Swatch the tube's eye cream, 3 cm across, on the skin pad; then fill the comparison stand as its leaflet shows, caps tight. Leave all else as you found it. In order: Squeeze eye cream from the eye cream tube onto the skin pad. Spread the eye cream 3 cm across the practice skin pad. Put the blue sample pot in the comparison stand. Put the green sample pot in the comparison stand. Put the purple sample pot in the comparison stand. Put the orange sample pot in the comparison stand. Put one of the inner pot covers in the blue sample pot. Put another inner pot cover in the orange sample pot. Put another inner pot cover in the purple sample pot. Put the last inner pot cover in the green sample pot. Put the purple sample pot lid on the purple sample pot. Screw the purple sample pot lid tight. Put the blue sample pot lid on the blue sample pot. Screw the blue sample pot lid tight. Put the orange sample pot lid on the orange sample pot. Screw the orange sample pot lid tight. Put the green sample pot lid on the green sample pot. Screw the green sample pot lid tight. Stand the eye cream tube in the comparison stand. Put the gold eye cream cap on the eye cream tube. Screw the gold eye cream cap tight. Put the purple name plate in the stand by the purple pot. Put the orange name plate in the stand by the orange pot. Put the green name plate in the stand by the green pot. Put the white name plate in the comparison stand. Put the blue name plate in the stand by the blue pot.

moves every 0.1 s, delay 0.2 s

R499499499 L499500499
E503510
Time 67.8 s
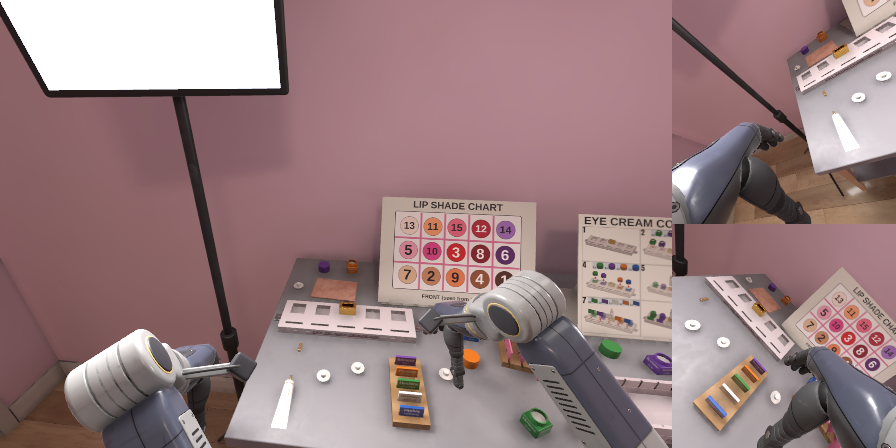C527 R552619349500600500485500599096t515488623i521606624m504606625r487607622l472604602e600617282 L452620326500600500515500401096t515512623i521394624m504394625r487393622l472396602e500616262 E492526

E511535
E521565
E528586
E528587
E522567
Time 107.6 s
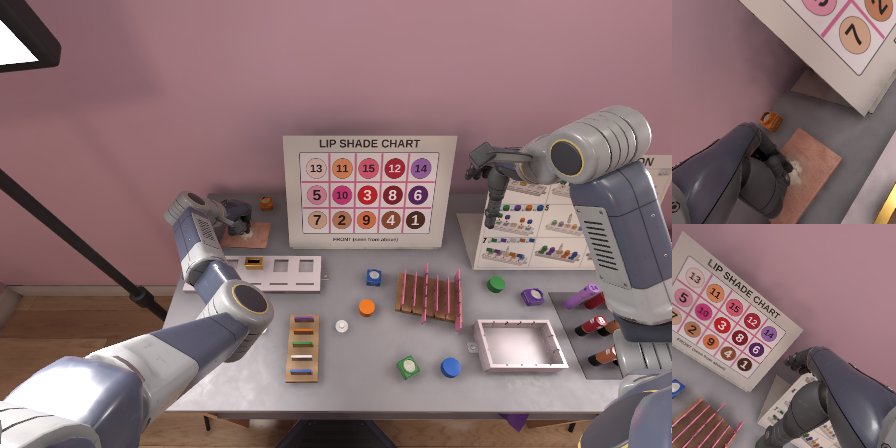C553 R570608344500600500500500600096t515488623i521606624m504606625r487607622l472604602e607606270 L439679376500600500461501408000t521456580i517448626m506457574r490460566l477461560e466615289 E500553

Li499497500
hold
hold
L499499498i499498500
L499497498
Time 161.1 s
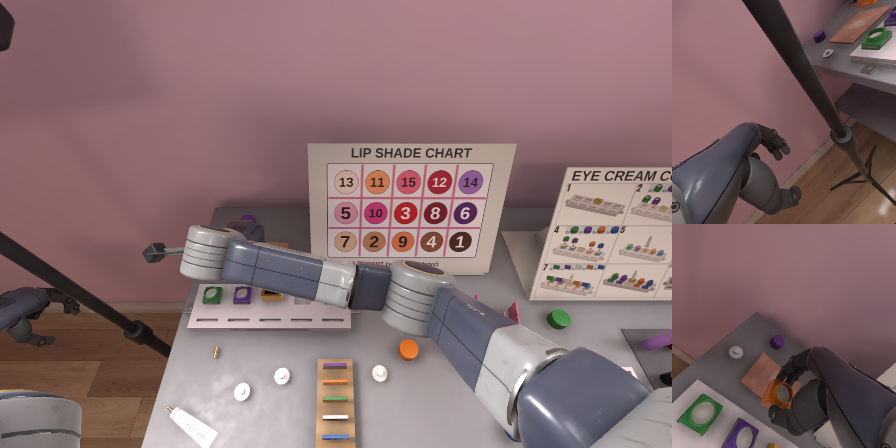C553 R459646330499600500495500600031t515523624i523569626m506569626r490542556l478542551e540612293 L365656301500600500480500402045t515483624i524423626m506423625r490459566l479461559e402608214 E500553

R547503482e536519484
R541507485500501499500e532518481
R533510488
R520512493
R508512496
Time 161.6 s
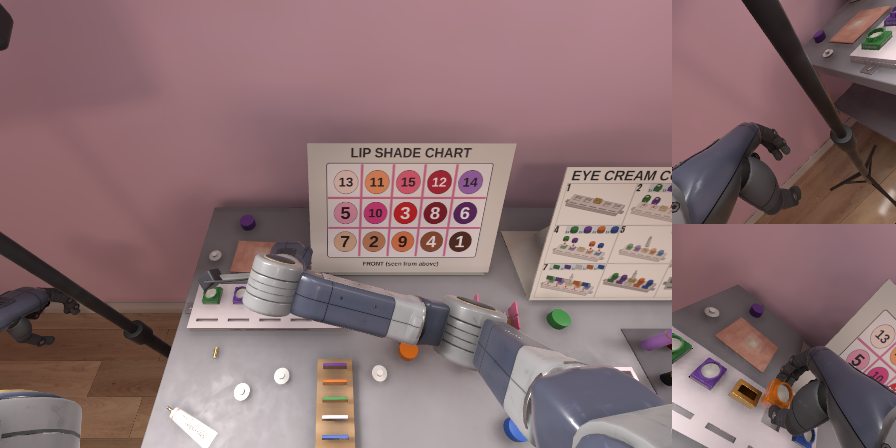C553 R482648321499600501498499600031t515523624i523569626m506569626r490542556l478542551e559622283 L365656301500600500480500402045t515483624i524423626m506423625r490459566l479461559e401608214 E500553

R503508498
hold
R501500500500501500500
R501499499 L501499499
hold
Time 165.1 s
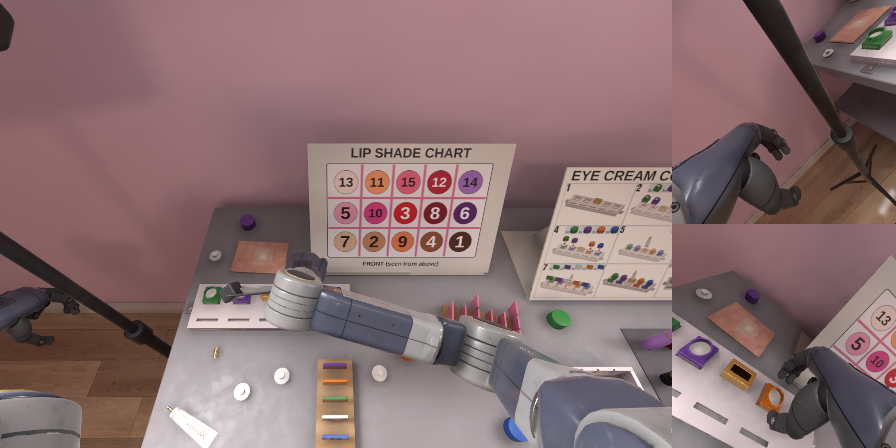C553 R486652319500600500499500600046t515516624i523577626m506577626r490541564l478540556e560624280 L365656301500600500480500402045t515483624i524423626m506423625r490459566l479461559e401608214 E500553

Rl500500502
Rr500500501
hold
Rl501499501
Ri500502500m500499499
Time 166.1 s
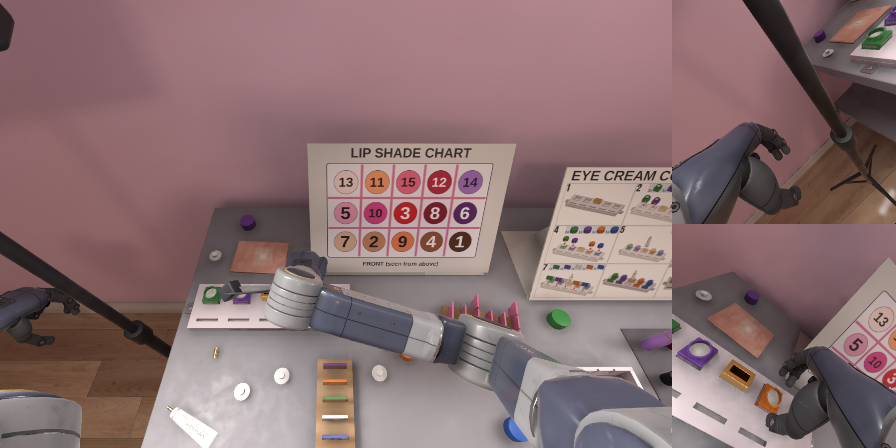C553 R486651319500600500499500600054t515506626i521590627m505559613r490540566l479539560e560624280 L365656301500600500480500402045t515483624i524423626m506423625r490459566l479461559e401608214 E500553

hold
Ri499503499m500500495
hold
R500497497500499500500t500512501i500491502m500500499
R499493492500498500500t501515500i500489501
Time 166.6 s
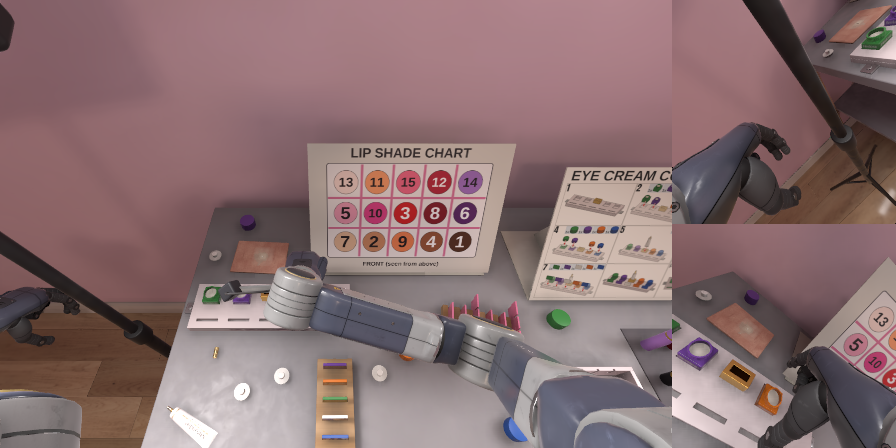C553 R486651319500600500499500600071t515489623i515606624m506544575r490540566l479539560e560624280 L365656301500600500480500402045t515483624i524423626m506423625r490459566l479461559e401608214 E500553

R498492484500495500500t501514499i500488501
R496494474500492500500t500510493i500489493
R495497466500489500500t500511486i500487487
R494498461500485500500t501510485i501487483e505506490
R494499460500483501500t501511488i501490488e506505491
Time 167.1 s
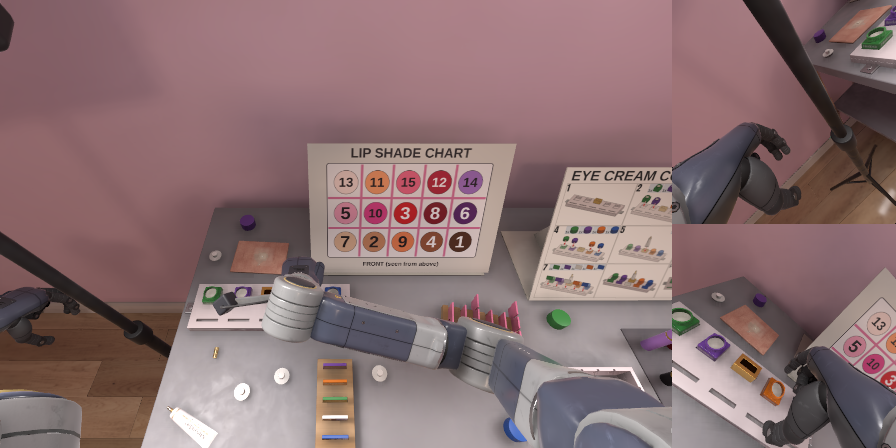C553 R484649311500600500489500599044t515507621i515587622m506544574r490540566l479539560e561625277 L365656301500600500480500402045t515483624i524423626m506423625r490459566l479461559e401608214 E500553

R493500461500483501500t501512494i501490494e506504491
R493503462499483500500i501490499
R494508462499484500500t501509500i501495500
R495514466500485500500t501505500i501495500
R496519475500488500500t499495500i500499499e510501494
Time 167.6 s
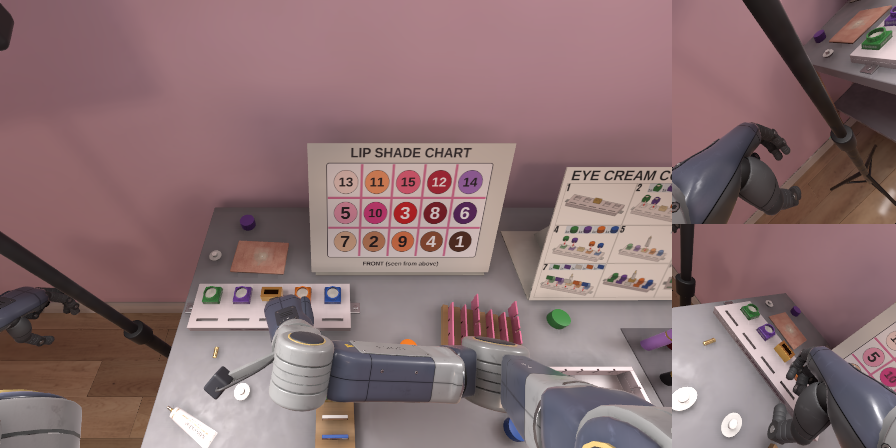C553 R480649289500600500459500591018t517524606i517570608m506544574r490540566l479539560e564628271 L364656301500600500480500402045t515483624i524423626m506423625r490459566l479461559e401608214 E500553

R498521486500491500500t500497499i501495499m500500498r500500498l500500498e511499500
R500518495500495500500t500501500i500498500m500500501r500500499l500501500e510498502
R501512499499498500500t501503500m500500501r500499500l500500501e506498502
R501505499t501504501m500500501r500500501l500500501e503499501
Rt500501499i500497499e501500500
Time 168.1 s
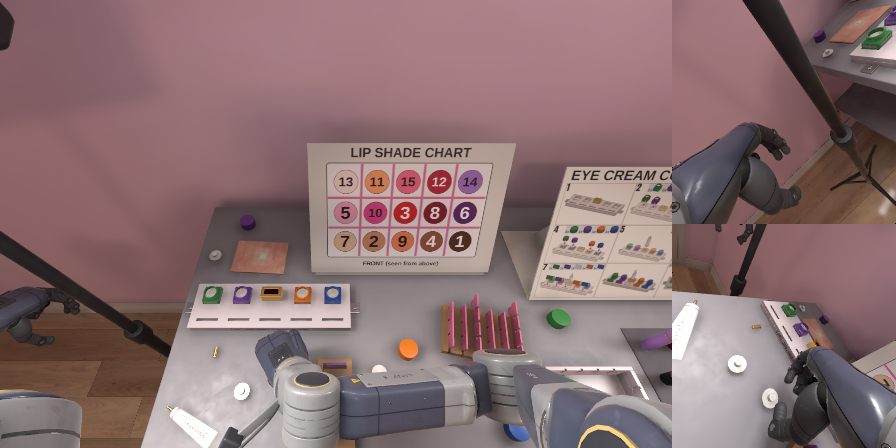C553 R478659280500600500444500583014t517526606i518565607m506543574r490540565l479539559e569628270 L365656301500600500480500402045t515483624i524423626m506423625r490459566l479461559e401608214 E500553

Rt500502500i500500501
Rt500501499i500498499
R501501499t500501500i500501500
R501505499i500501500
R501509499
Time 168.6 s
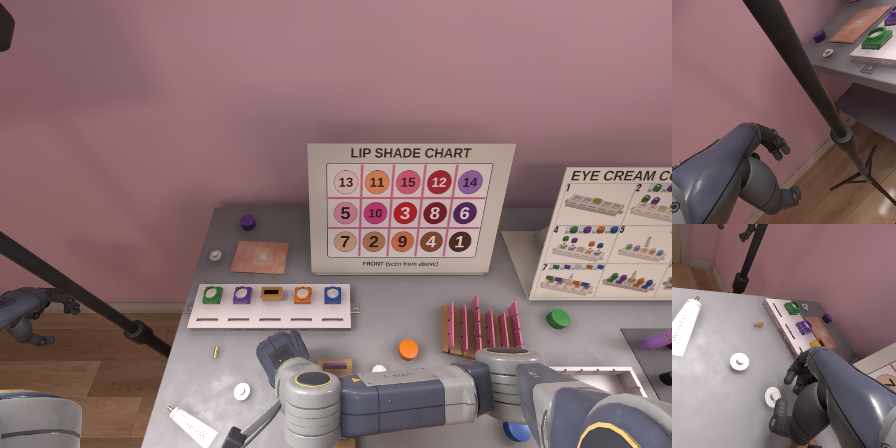C553 R478660280500600499443501582011t517528606i518565607m506543574r490540566l479539560e569628270 L365656301500600500480500402045t515483624i524423626m506423625r490459566l479461559e401608214 E500553

R501511499
R501511499
R501508500
R501505499t500501500i500499500
Rt500503499i500497499m500500498r500500498l500500498
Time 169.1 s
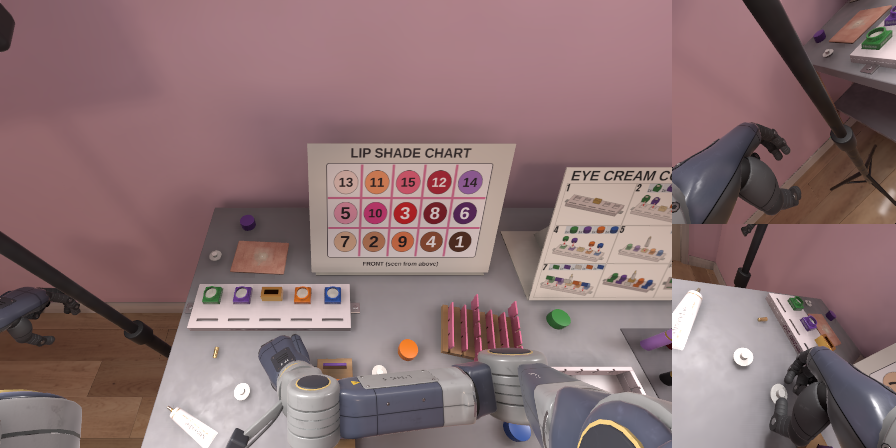C553 R478665280500600499444501583011t517529606i518566608m506543574r490540566l479539560e571628270 L365656301500600500480500402045t515483624i524423626m506423625r490459566l479461559e401608214 E500553

R501501499t500501500i500499500m500501500r500500499l501500500
Rt500503499i500497499m500500499r500500499l500500499
Rt500503501i500496501m500500501r500500501l500500501
hold
Rt500503501i500496501
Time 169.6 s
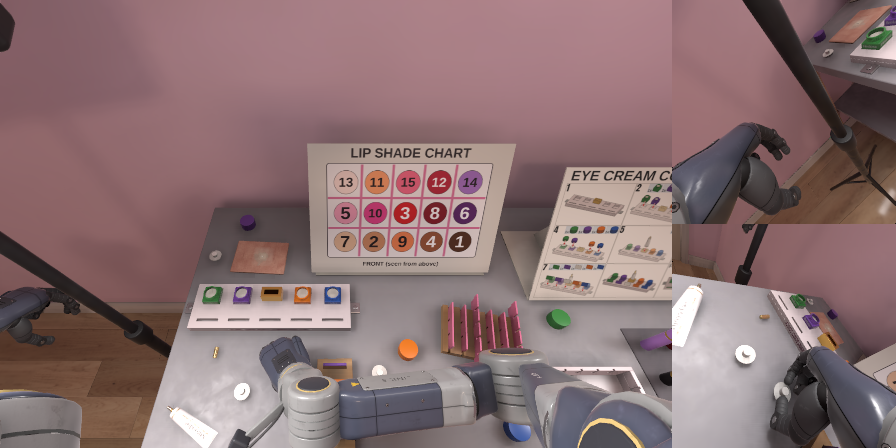C553 R478667280500600499443501582007t517531605i518563607m506544573r490540565l479539559e571628270 L365656301500600500480500402045t515483624i524423626m506423625r490459566l479461559e401608214 E500553

Rt500498500i501495500
Rt500497500i501495500
Ri501495500
Ri500495500
Rt500501500i499500500
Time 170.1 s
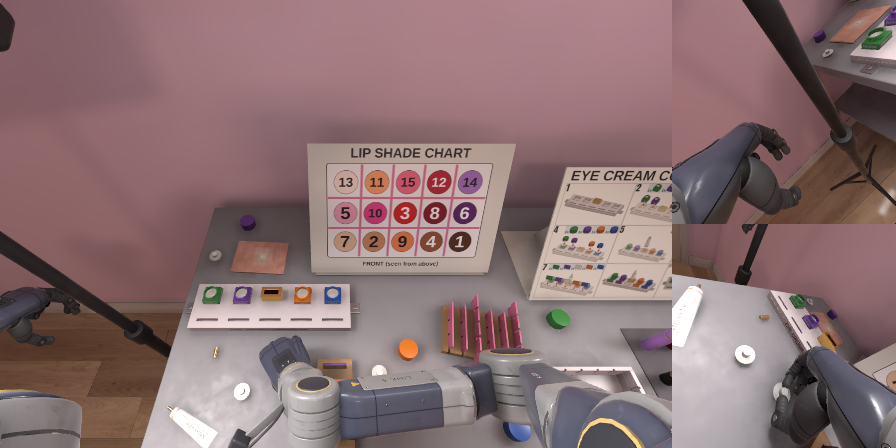C553 R478666280500600499443501583004t517531606i519557608m506543574r490540566l478539560e571628270 L364656301500600500480500402045t515483624i524423626m506423625r490459566l479461559e401608214 E500553

Rt500505499i500499499m500500499r500500499l501500499
Rt500505498i500499498m500500497r500500497l501500497
Rt501505498i501496498
Rm500500497r500500497
Rt500502499m500500497r500500497l500500498
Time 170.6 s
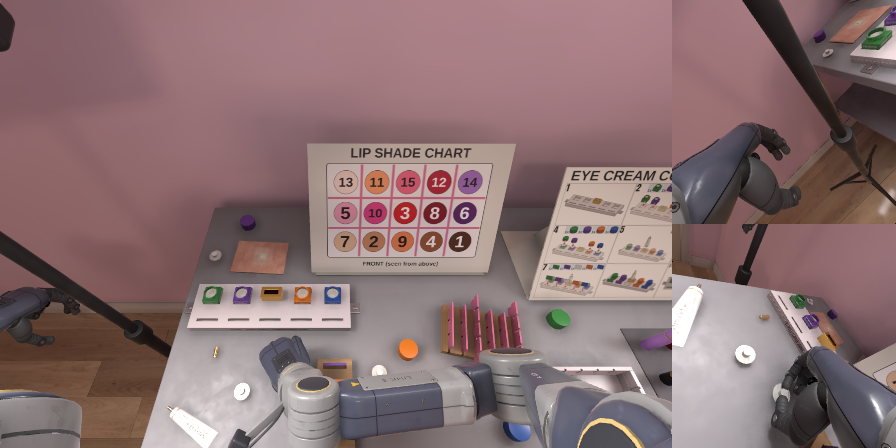C553 R478666280500600499443501582002t517533606i519556608m506544572r490540564l479539558e571628270 L364656301500600500480500402045t515483624i524423626m506423625r490459566l479461559e401608214 E500553

Rm500500497l500500498
Rm500500497r500500497l501501498
R501498500m500500497l501501498
R501494500
R502487502m500501498r500501498l500501498
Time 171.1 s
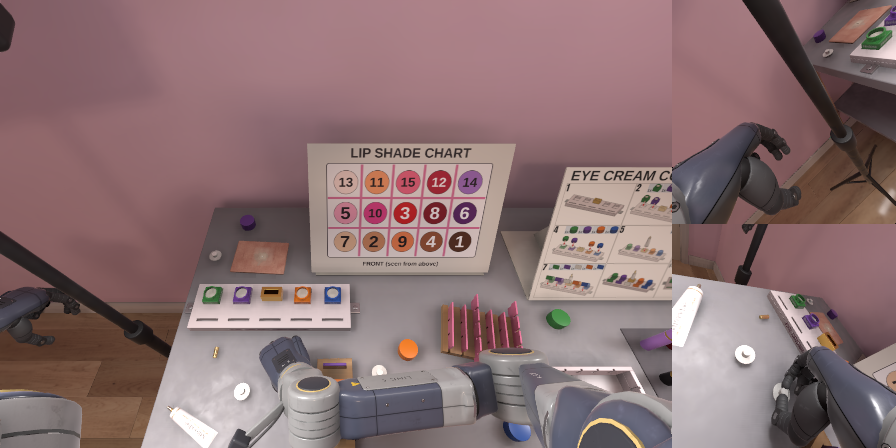C553 R478666280500600499443501583001t518534606i519556608m506544567r490540560l479540555e571628270 L364656301500600500480500402045t515483624i524423626m506423625r490459566l479461559e401608214 E500553

R504480505
R509474511
R514473519t499501499i500496498r499502500
R519478529t499500499m500500501r499501501l500500501
R523485536m500499502
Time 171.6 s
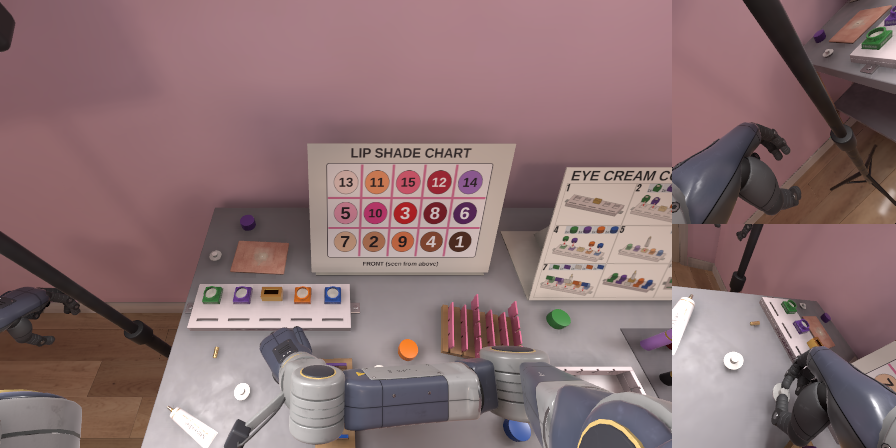C553 R481656285500600499443500582002t518534606i519556608m506545565r490541558l479541552e572626272 L365656301500600500480500402045t515483624i524423626m506423625r490459566l479461559e401608214 E500553

R525491538r500500502l500499502e527486511
R526496539m500500502e527485509
R525499539e526487505
R524500537e522488503
R521501532e518489502
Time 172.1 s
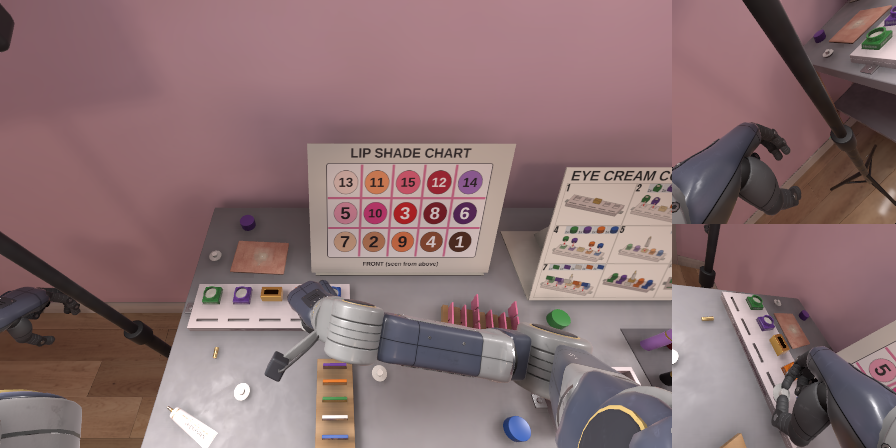C553 R493651305500600499443501582002t517533606i519556608m506544567r490542560l478540554e586619277 L364656301500600500480500402045t515483624i524423626m506423625r490459566l479461559e401608214 E500553

R517503526501500500500e514492501
R512505516
R507507509
R503505503
hold
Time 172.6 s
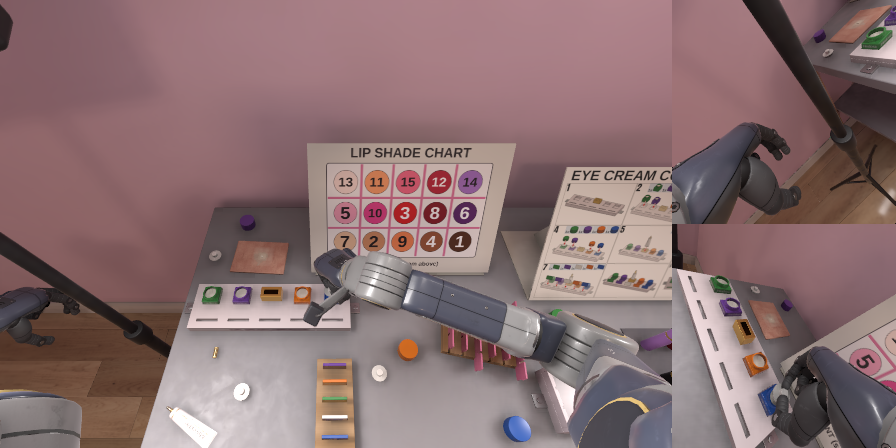C553 R502652319500600500443500582002t517533606i519556608m506544568r490542560l478540555e592615277 L364656301500600500480500402045t515483624i524423626m506423625r490459566l479461559e401608214 E500553

hold
hold
R500501499
R500504499
R500505499
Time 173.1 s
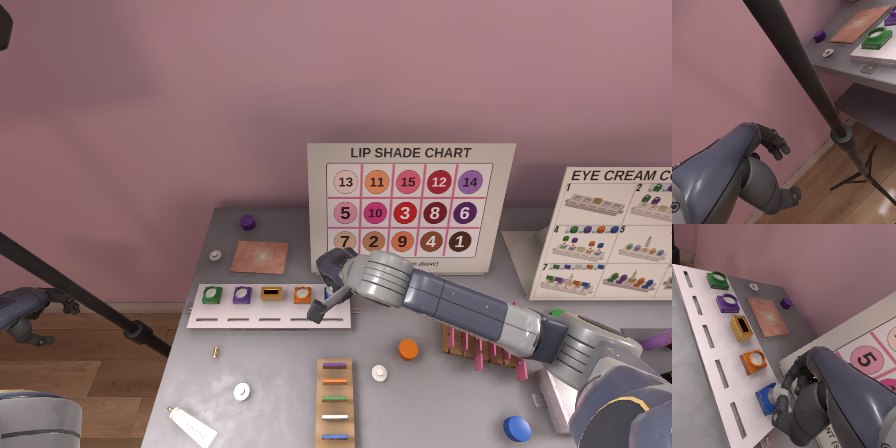C553 R502654320500600500443500582002t517533606i519556608m506544568r490542560l478540555e592616277 L364656301500600500480500402045t515483624i524423626m506423625r490459566l479461559e401608214 E500553

R501504499
R501503499
R501503499
R501504499
R501504499
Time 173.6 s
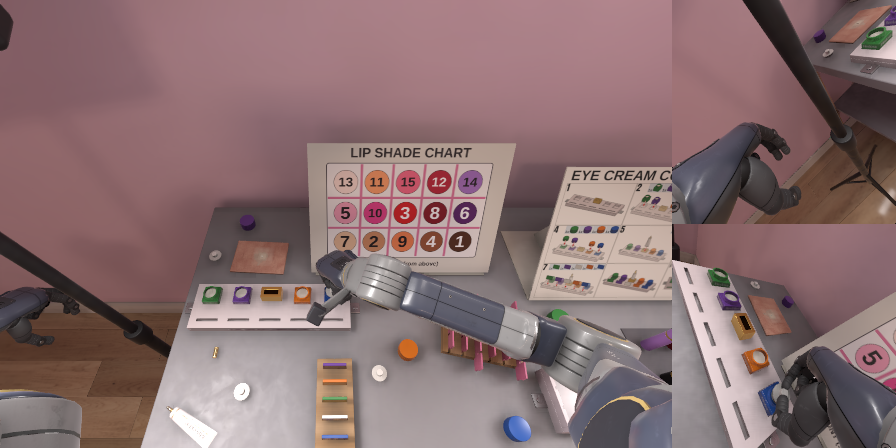C553 R502656320500600500443500582002t517533606i519556608m506544568r490542560l478540555e592616276 L364656301500600500480500402045t515483624i524423626m506423625r490459566l479461559e401608214 E500553

hold
hold
hold
R501499500500499500500i500498499
Rt500500501i500499500
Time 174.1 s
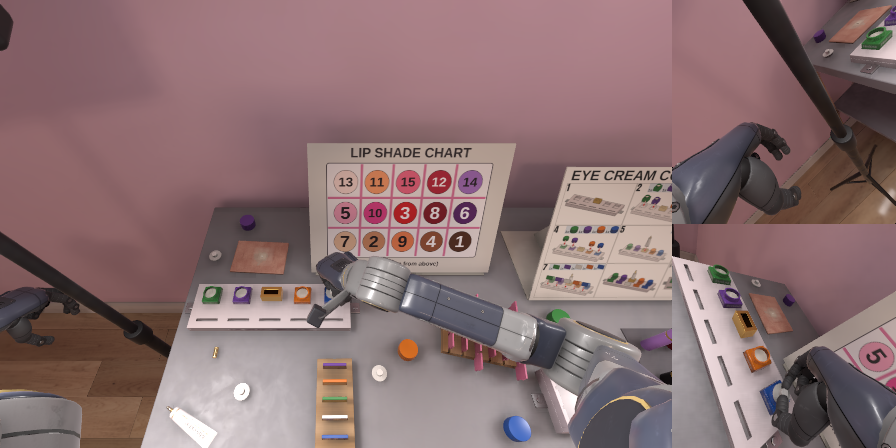C553 R502657320500600500443500582002t517533606i519556608m506544568r490542560l478540555e592617275 L364656301500600500480500402045t515483624i524423626m506423625r490459566l479461559e401608214 E500553

Rt500498500i500502500
R500499499t500497500i500503500
R501495499t500496499i500504499
R502492497t500500499i500501500
R505490492500498500500t500496500i499507500m500499503r500500502l500500502
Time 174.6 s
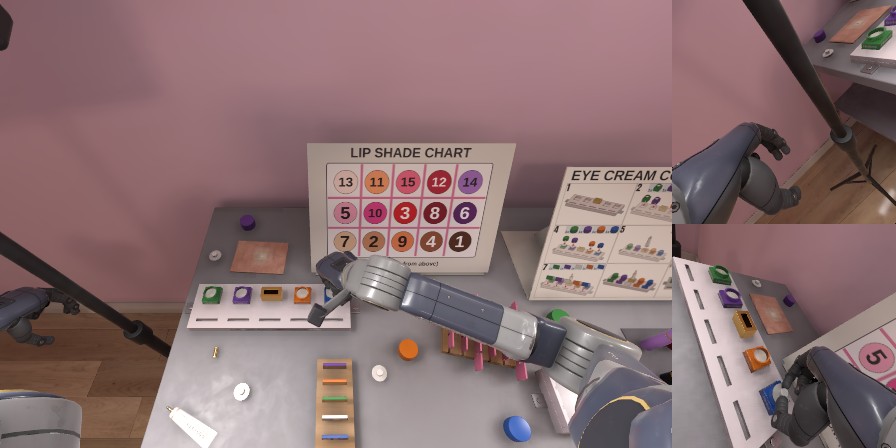C553 R502657320500600500443500582006t517530606i519558608m506544568r490542560l478540555e592616276 L364656301500600500480500402045t515483624i524423626m506423625r490459566l479461559e401608214 E500553

R509490485500496500500t500499500m500499505l501499503
R515493476500492501500
R519496469500488501500m500500503r500500502l501499503e530485486
R521497466500486500500m500500502r500500502l500500502
R521499465499484499500r500500502
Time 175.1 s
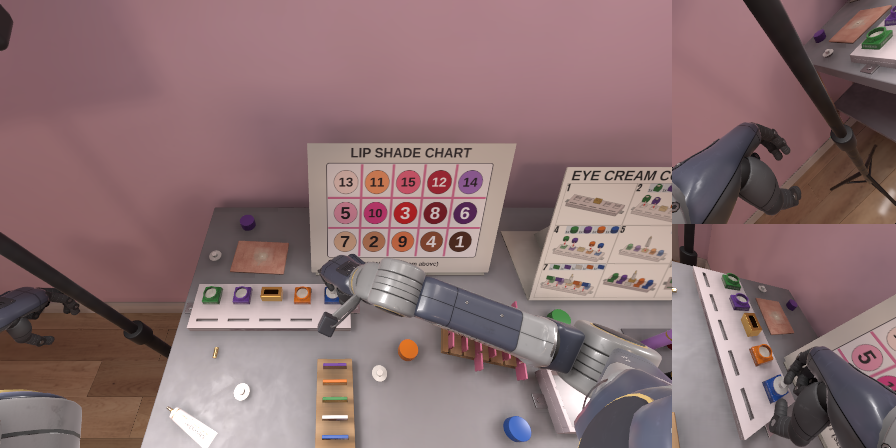C553 R507653312499600500435500576012t517528606i518565608m506543572r490542562l479539557e602612271 L364656301500600500480500402045t515483624i524423626m506423625r490459566l479461559e401608214 E500553

R520500466499484500500l500500501
R520501466499484500500r500499501
R521502465500484500500r500499501
R521505466500484500500
R518509471499487500500r500499501
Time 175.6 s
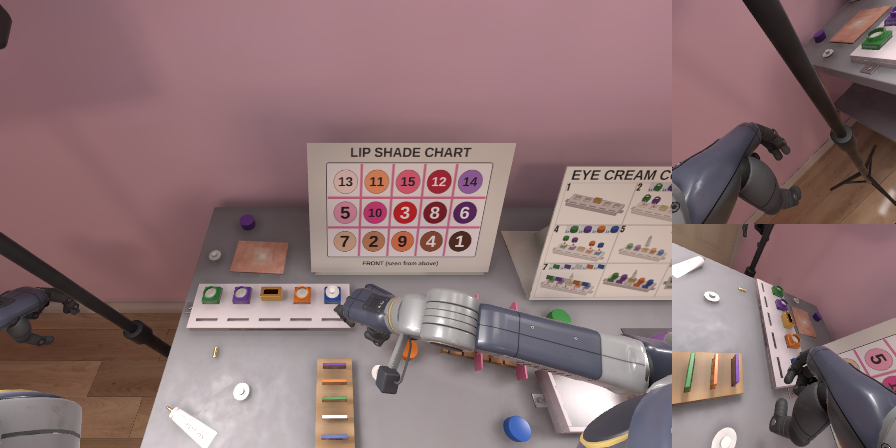C553 R518652294500600500416500554012t517528606i518566608m506543574r490541565l479539559e619596263 L364656301500600500480500402045t515483624i524423626m506423625r490459566l479461559e401608214 E500553

R513513477499491500500
R507514487500494500500
R503512495500496500500
R501507499
R501503500
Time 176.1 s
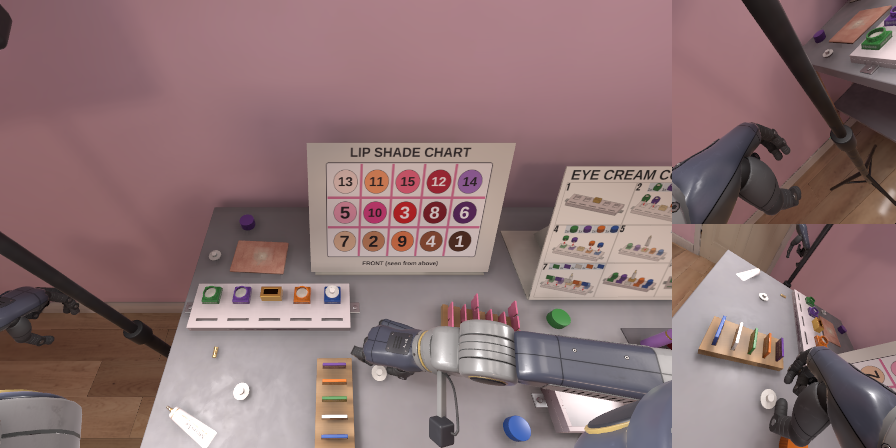C553 R525658282500600500407500537012t517528606i518566608m506543574r490540566l479539560e624588261 L364656301500600500480500402045t515483624i524423626m506423625r490459566l479461559e401608214 E500553

hold
hold
R500503498
R500507498
R501511499
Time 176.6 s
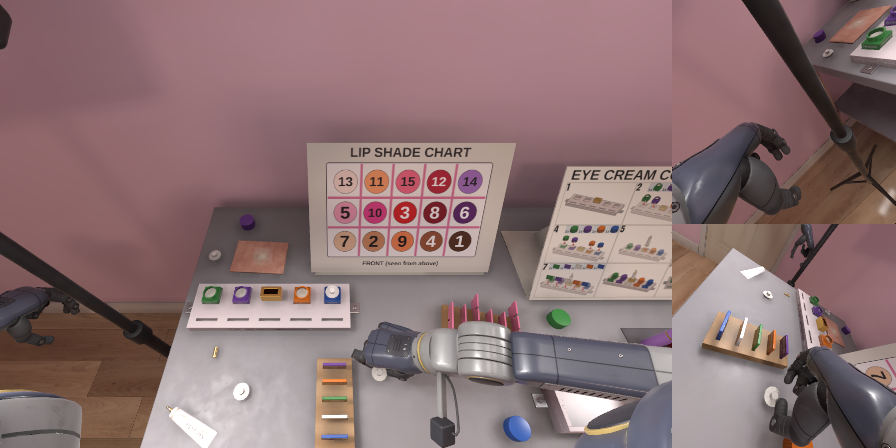C553 R525660282500600500407500536012t517528606i518566608m506543574r490540566l479539560e624588261 L364656301500600500480500402045t515483624i524423626m506423625r490459566l479461559e401608214 E500553

R501512499
R500510499
R500507499t500503501i500497500
R500503499t500502500i500497499r500500499l500500499
R501502500t500502500i500498500r500501500l501500500
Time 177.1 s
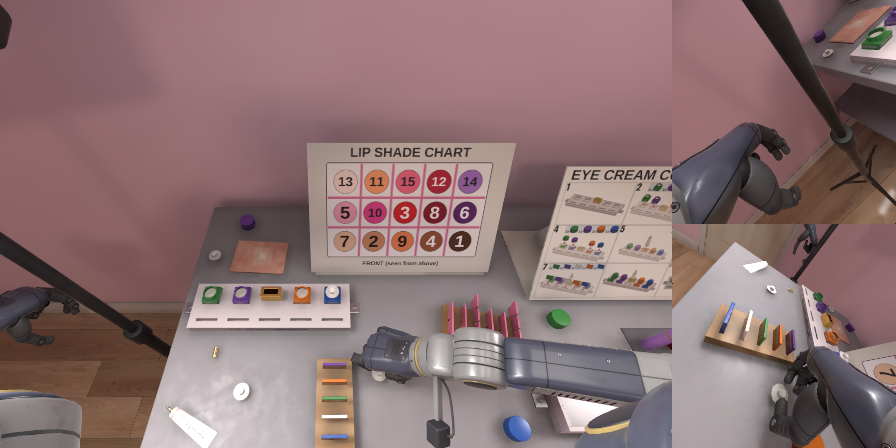C553 R525665282500600500407500536011t517528606i518566608m506543574r490540566l479539560e622591260 L364656301500600500480500402045t515483624i524423626m506423625r490459566l479461559e401608214 E500553

Ri500498499
R501500499t500502500i500497500r500500501l500500501
Rt500503500i500495500
Rt500504500
Rt500499500i500495500
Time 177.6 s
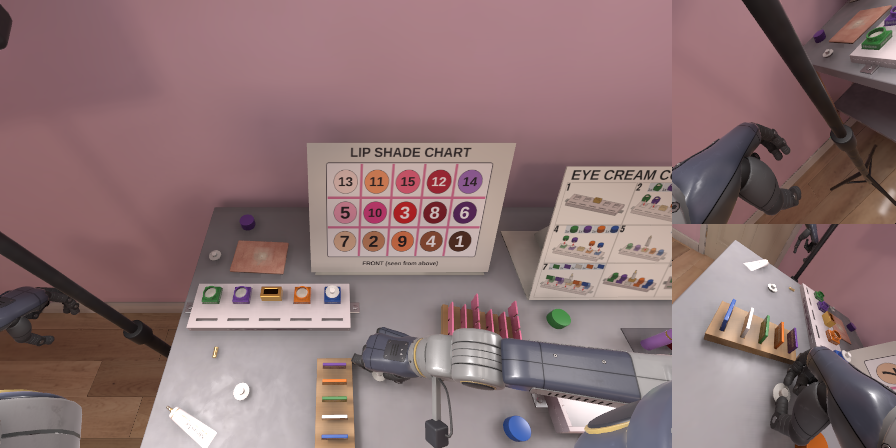C553 R525666282500600500407500536006t517531606i518562607m506543574r490540566l479539560e622591260 L364656301500600500480500402045t515483624i524423626m506423625r490459566l479461559e401608214 E500553

Ri500495500
Ri500498500
Rt500502499i500500499r500500499l501500499
Rt501505498i500499498m500500497r500500497l501500497
hold
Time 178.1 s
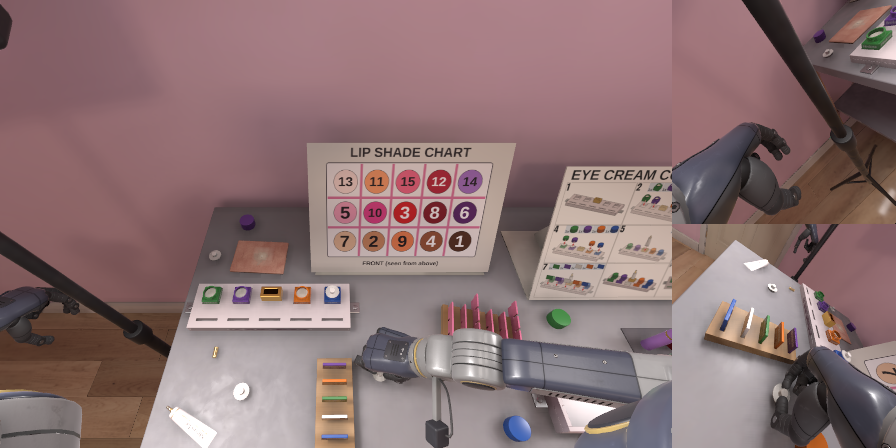C553 R525666282500600500407500536004t517531606i519556608m506543574r490540566l478539560e623591260 L364656301500600500480500402045t515483624i524423626m506423625r490459566l479461559e401608214 E500553

Ri501497499m500500497r500500497l501500497
Rt500502500i501496499m500500497r500500497l501500497
Rm500500497r500500497
Rm500500497r500500497l500500498
Rm500500497r500500497l500501498
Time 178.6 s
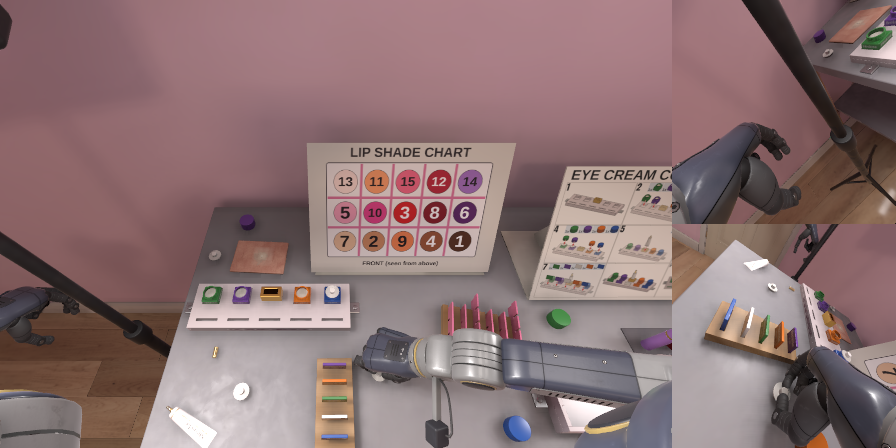C553 R525666282500600500407500536001t518534606i519557607m507543570r490540562l479539556e622591260 L364656301500600500480500402045t515483624i524423626m506423625r490459566l479461559e401608214 E500553

hold
R500501499
Rm500501498r500501499l500501499
hold
hold
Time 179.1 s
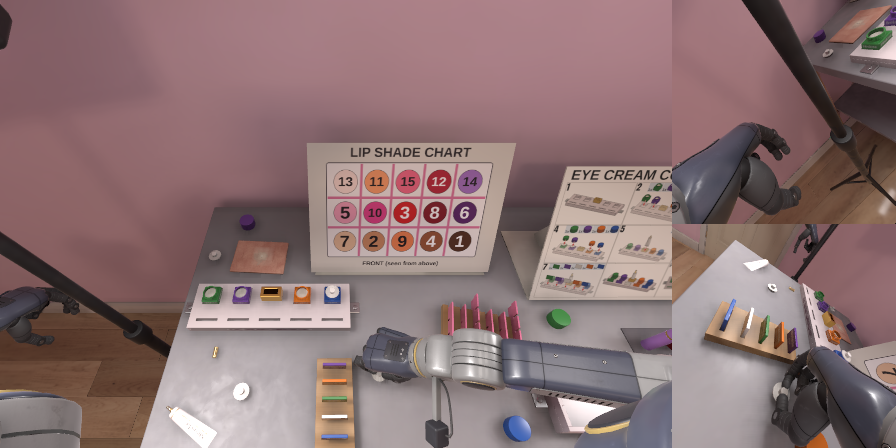C553 R524666282500600500407500536001t518534606i519557607m507543566r490540559l479540553e622591260 L364656301500600500480500402045t515483624i524423626m506423625r490459566l479461559e401608214 E500553

R501498499r499501499
R501495500
R498486502500502500500
R494477505500504500500
R487473512500508500500
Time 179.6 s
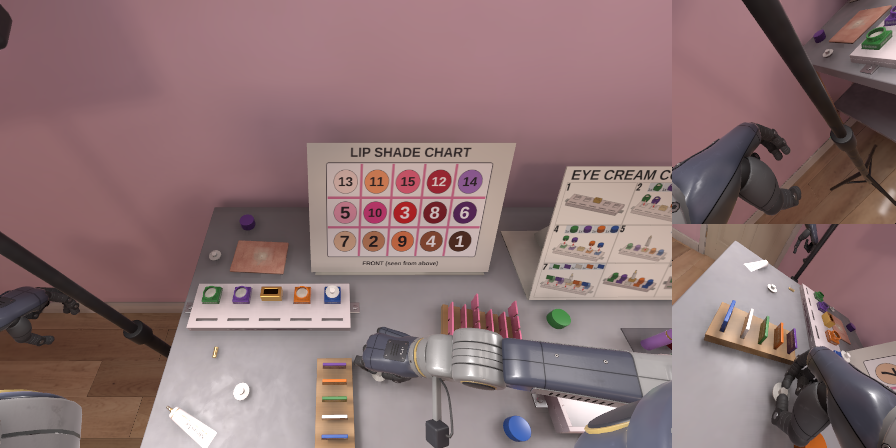C553 R525664282500600500407500536002t518534606i519557608m507544565r490541558l479541552e623591260 L364656301500600500480500402045t515483624i524423626m506423625r490459566l479461559e401608214 E500553

R478473520500511500500
R470478528500514500500
R466486534500516500500
R464493537501517500500
R463498537501518500500e447537519
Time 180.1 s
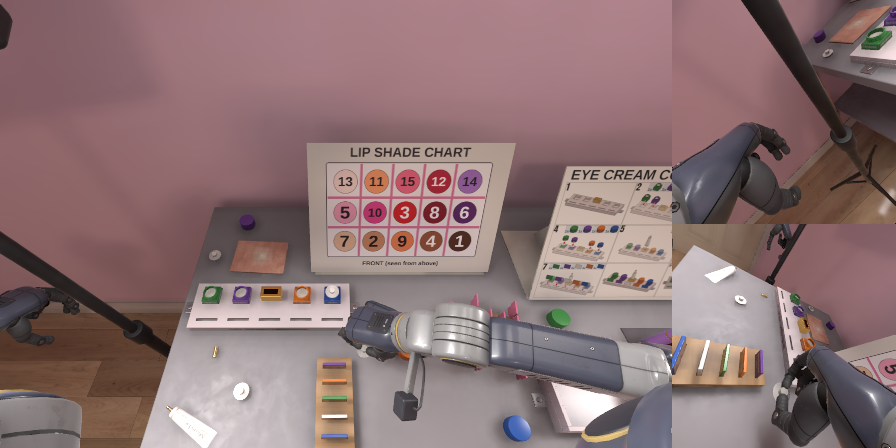C553 R513652293500600499416500554002t518534606i519557608m507544565r490541558l479541552e610606267 L364656301500600500480500402045t515483624i524423626m506423625r490459566l479461559e401608214 E500553

R463500536501517500500e446528520
R465501534501516500500e450519521
R469502530501513500500e459509522
R474503526501509500500
R483505519502506501500
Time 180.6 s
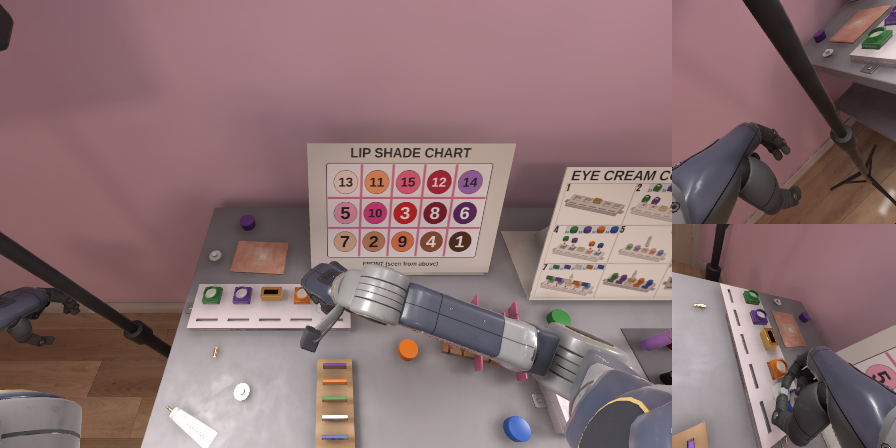C553 R493651313500600498437501577002t518534606i519557608m507544565r490541558l479541552e582620278 L364656301500600500480500402045t515483624i524423626m506423625r490459566l479461559e401608214 E500553

R491507510502503501500
R497504504
hold
hold
R500500499
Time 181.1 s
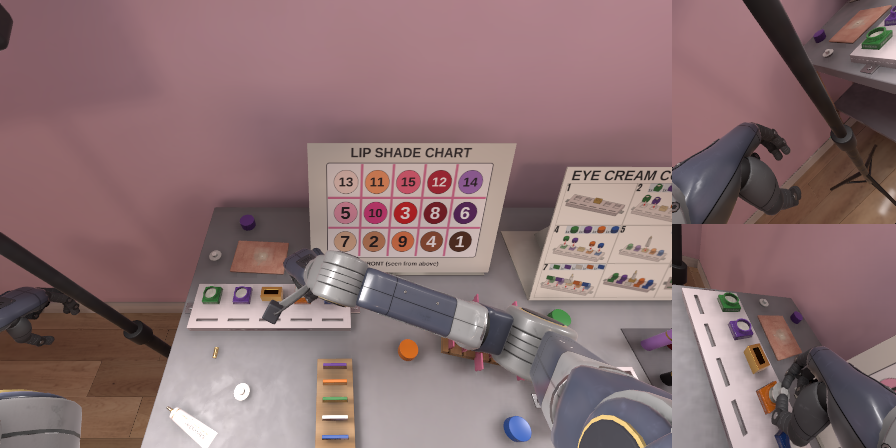C553 R486654320500600499443501582002t518534606i519557608m507544565r490541558l479541552e577620282 L365656301500600500480500402045t515483624i524423626m506423625r490459566l479461559e401608214 E500553

hold
R501502499
R501503500
R501504500
R501504499
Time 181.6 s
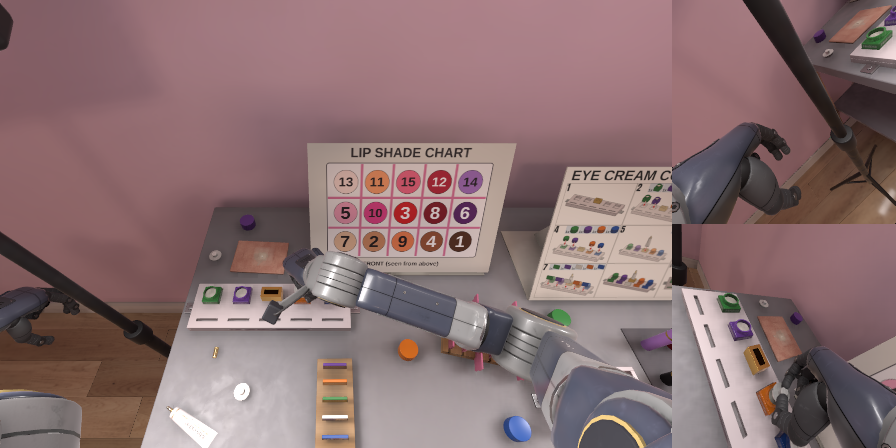C553 R486654320500600500443500582002t518534606i519557608m507544565r490541558l479541552e577620281 L364656301500600500480500402045t515483624i524423626m506423625r490459566l479461559e401608214 E500553

R501504499
R501504499
R501503499
R501503499
hold
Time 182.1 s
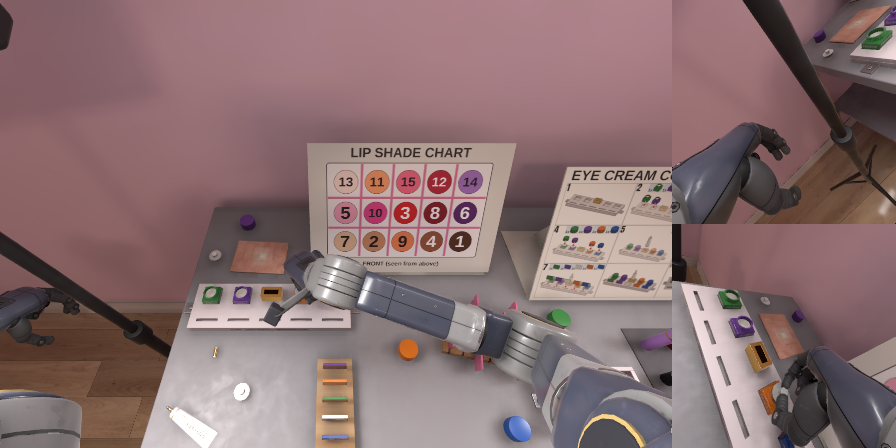C553 R486657320500600500443500582002t518534606i519557608m507544565r490541558l479541552e577621280 L364656301500600500480500402045t515483624i524423626m506423625r490459566l479461559e401608214 E500553

hold
hold
Rt499501499i500498499
Rt500499500i500499500
Rt500498500i500502500
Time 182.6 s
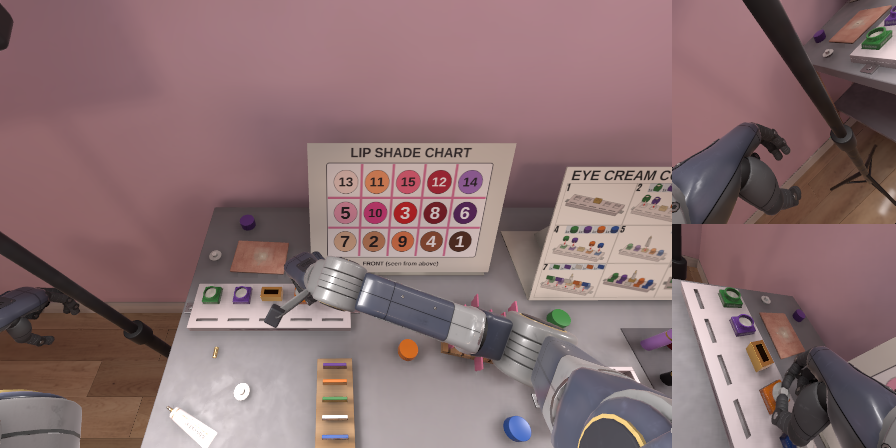C553 R486657320500600500443500582002t518534606i519557608m507544565r490541558l479541552e577621280 L364656301500600500480500402045t515483624i524423626m506423625r490459566l479461559e401608214 E500553

R501499500t500497500i500503500
R501495500t500496501i500504500
R500491498t500499500i500501500
R496490491500498500500t500497500i499506500m500499504r500500502l500499502
R491490483500496500500m500500506l500499504
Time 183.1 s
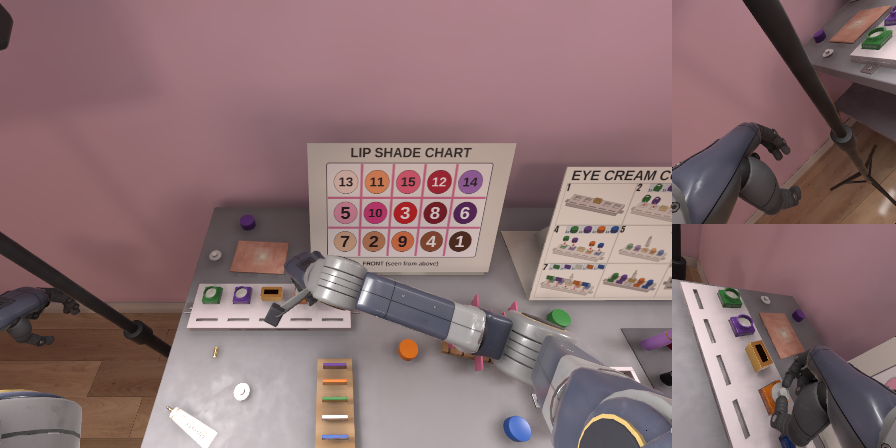C553 R486656320500600500443500582007t518530607i519560608m507544565r490541558l479541552e577621280 L364656301500600500480500402045t515483624i524423626m506423625r490459566l479461559e401608214 E500553

R486493473500493500500m500499507r500499506l500499503e493499505
R481496464500489500500m500500505e491499504
R478497459500486500500m500500504r500499505l500500502e489500504
R477498457500484500500r500500502e487500505
R477500457500482500500r500500502e486500506
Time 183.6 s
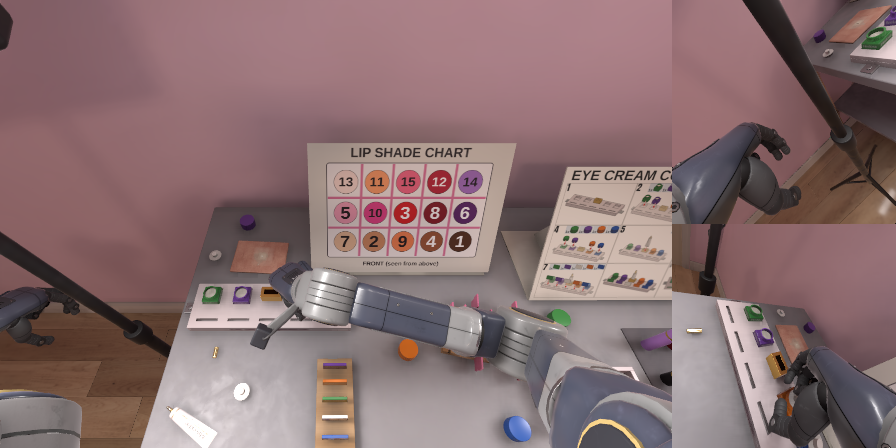C553 R478653307500600500432500573012t518528606i518565608m507543572r490540563l478540556e572620283 L364656301500600500480500402045t515483624i524423626m506423625r490459566l479461559e401608214 E500553

R477500458500482500500l501500502e484499506
R477502457500483501500e482499506
R478504458500485501500e480499504
R481508465499488500500
R486512473499491500500
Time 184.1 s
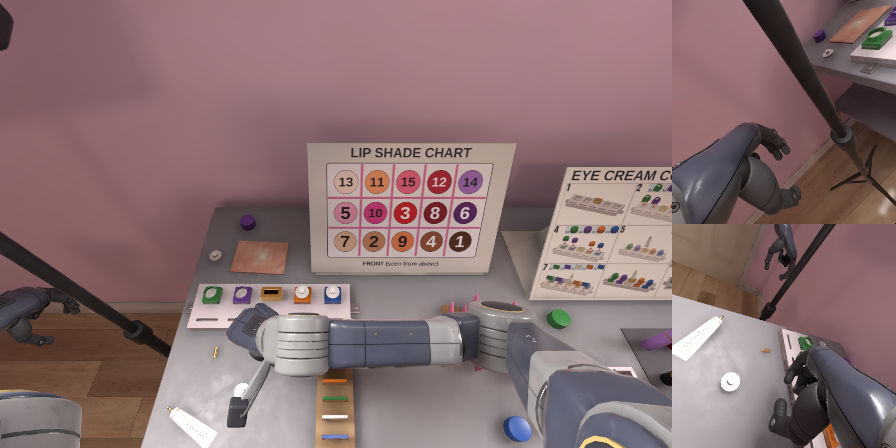C553 R465653283500600500412500548012t518528606i518565608m507544574r490540566l479539559e563620286 L365656301500600500480500402045t515483624i524423626m506423625r490459566l479461559e401608214 E500553

R493514484500494501500
R498513494500497501500
R501508499
hold
hold
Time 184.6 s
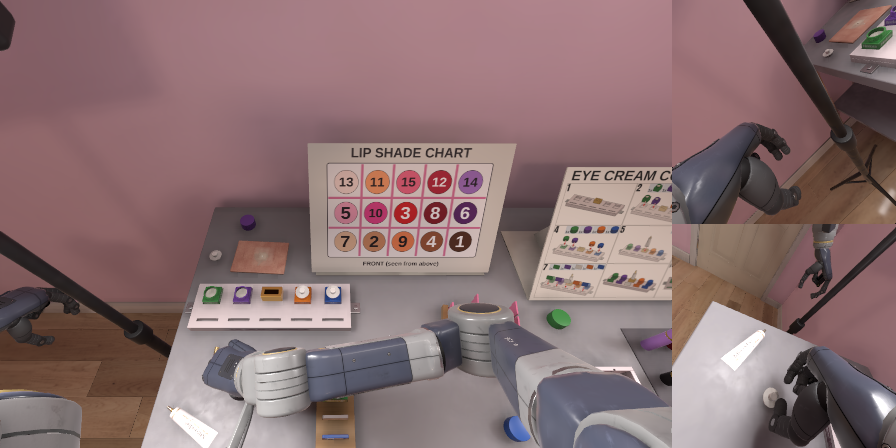C553 R460660274500600499407500536012t518528606i518565608m507544574r490540566l479540559e560621284 L365656301500600500480500402045t515483624i524423626m506423625r490459566l479461559e401608214 E500553

hold
hold
hold
hold
hold
